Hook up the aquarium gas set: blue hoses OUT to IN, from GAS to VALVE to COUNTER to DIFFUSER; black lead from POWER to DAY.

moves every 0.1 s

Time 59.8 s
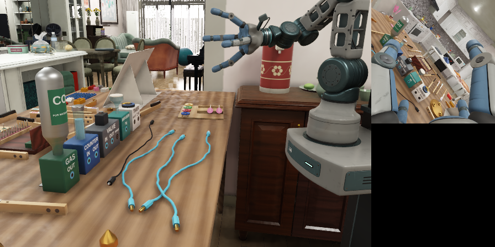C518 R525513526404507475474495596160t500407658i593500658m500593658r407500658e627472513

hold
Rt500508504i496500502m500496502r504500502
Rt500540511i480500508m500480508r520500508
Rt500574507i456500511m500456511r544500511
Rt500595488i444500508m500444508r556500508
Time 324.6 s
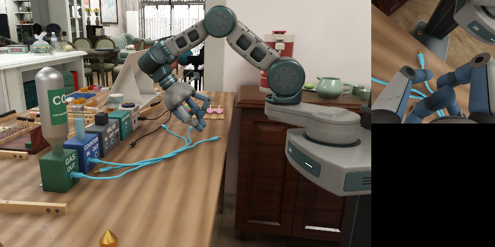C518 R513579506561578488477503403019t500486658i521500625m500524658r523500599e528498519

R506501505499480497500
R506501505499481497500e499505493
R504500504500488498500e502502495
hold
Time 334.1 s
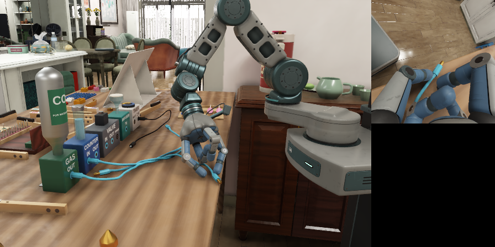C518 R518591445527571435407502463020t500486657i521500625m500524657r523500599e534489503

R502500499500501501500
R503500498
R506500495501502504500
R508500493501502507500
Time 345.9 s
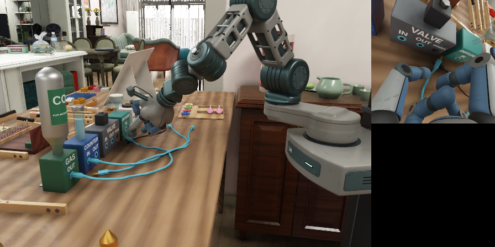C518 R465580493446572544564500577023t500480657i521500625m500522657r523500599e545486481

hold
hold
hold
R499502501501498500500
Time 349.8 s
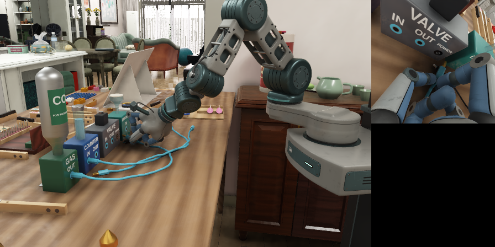C518 R459591499434564539550499587001t500495654i521500625m500515660r523500599e540492482

hold
hold
R501498499
R503496498500499500500
R504495496499498500500
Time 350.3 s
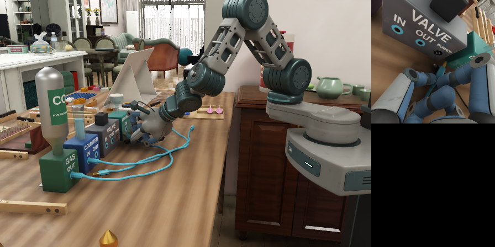C518 R460590499434564538549500587001t500495654i521500625m500515660r523500599e541492483

R503494494499497499500
R502494492499496498500
R502494491499496498500
R502494492499496498500
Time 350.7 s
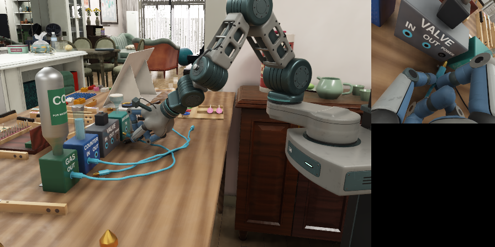C518 R461588495433567533544500590001t500495654i521500625m500515660r523500599e543489484

R502495494499496498500
R501497496
R500498498499499499500
R500499498
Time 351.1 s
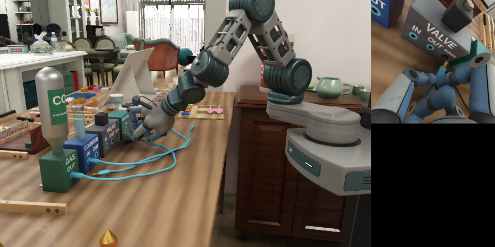C518 R461586493433568530541500591001t500495653i521500625m500515660r523500599e545487485

hold
R500500500
hold
hold
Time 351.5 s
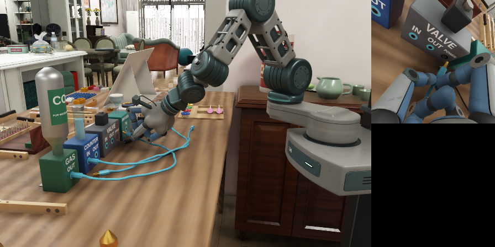C518 R461586493433568530542500591000t500496653i521500625m500515660r523500599e545487486

hold
R500500499
R500500498500499500500
R499500496500498499500
R498501494499497498500
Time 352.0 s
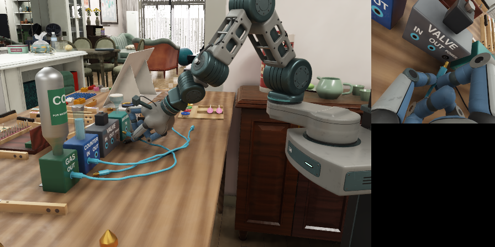C518 R461586493433568529540500592000t500496653i521500625m500515660r523500599e545487485

R497501490499496497500
R496501487499495497500
R496501485499494496500
R496502485498494496500
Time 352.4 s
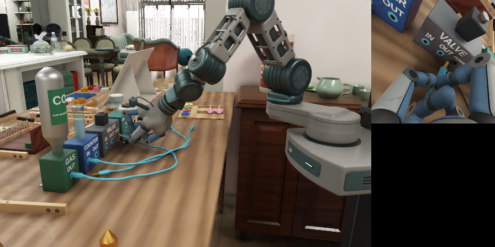C518 R460587488435572524534499594000t500496653i521500625m500515660r523500599e545487486

R496502485498494496500
R496501486499494496500
R495501486499495497500
R496501487499495497500
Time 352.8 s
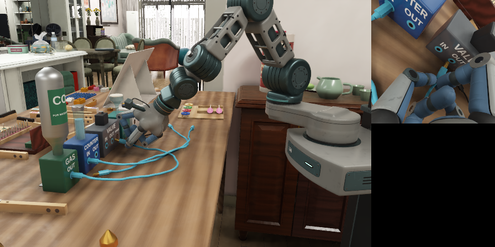C518 R458588481437576518526500596000t500496653i521500625m500515660r523500599e544487486

R496502487499495497500
R497501488499496498500
R497502490499497498500
R498501493
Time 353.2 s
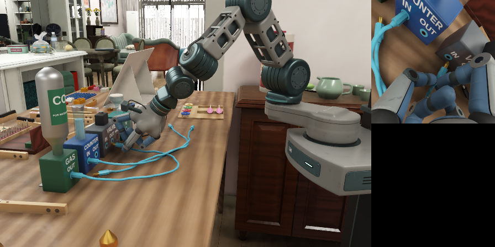C518 R456588476439578513520500598000t500496653i521500625m500515660r523500599e543487485

R499501496499499499500
hold
R500500499
hold
hold
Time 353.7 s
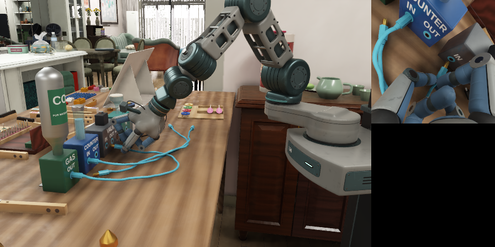C518 R456589475439579512520501598000t500496653i521500625m500515660r523500599e542487485

hold
R499500501500501500500
R498500501500503500500
R496501501500507500500
R495502502501509500500
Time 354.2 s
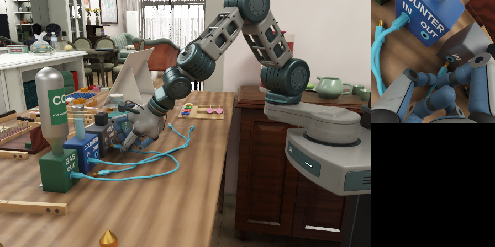C518 R455589475440579514524501597000t500496653i521500625m500515660r523500599e541488484

R496502502501508500500
R498501501500506500500
R499500501
hold
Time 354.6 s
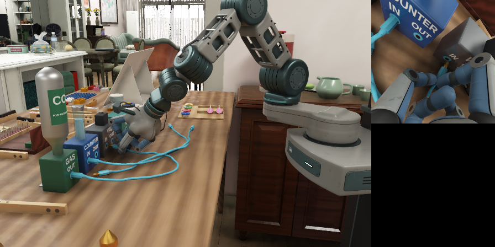C518 R454590476442579520533500594000t500496653i521500625m500515660r523500599e539489481

hold
hold
R500499499500500499500
R501498499500500497500
R501497498499500493500
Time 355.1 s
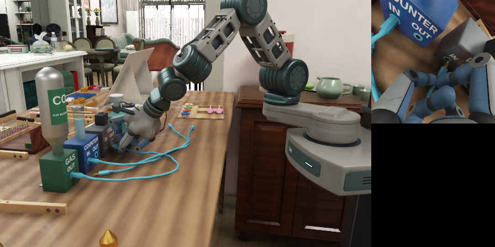C518 R454589476443580520533500594000t500496653i521500625m500515660r523500599e539489481

R501496497498500490500
R501497497498500492500
R501498498499500495500
R500499499
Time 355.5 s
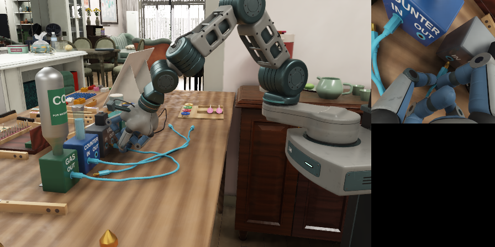C518 R455588475452586518533498594000t500496653i521500625m500515660r523500599e538488482

hold
R500500500500500499500
hold
hold
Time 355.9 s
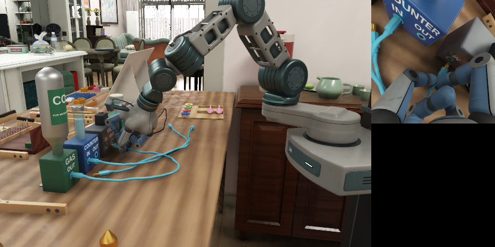C518 R455588475453587518533498594000t500496653i521500625m500515660r523500599e538488482

hold
R500501500
R499501500
R497502500
R496503500
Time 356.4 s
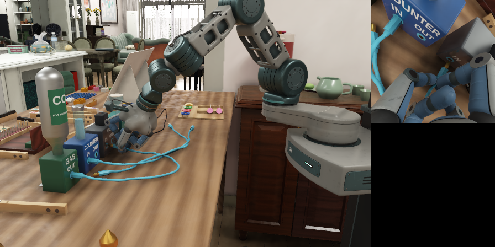C518 R454589475453587518533498594000t500496653i521500625m500515660r523500599e537488482

hold
R498501500
hold
hold
